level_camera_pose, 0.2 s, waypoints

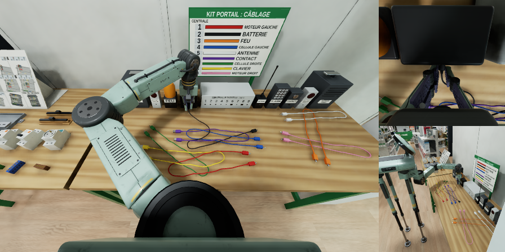R -4 460 524, 0 100 8, 100 1 -1, 14. Base. Head 0 50. Camera 509, 0 77 64, 100 0 0
R499615381500600508600501499014 B500500500 E500500

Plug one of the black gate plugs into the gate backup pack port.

R499615382500600509600500499000
